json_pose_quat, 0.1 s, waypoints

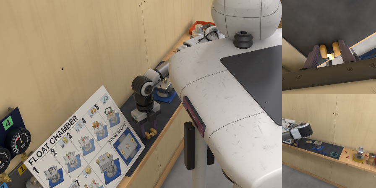R 459 238 19, 0 -1 -100, 40 -92 1, 47. Base. Camera -643 448 1004, 80 -14 -58, -25 -96 -10
{"arm": {"position": [0.459, 0.238, 0.019], "rotation": [0.005, 0.979, 0.204, -0.001], "gripper": 0.047}, "base": [0.000, 0.000, 0.000]}

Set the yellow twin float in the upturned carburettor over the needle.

{"arm": {"position": [0.461, 0.238, 0.040], "rotation": [0.005, 0.978, 0.208, 0.000], "gripper": 0.043}, "base": [0.000, 0.000, -0.001]}
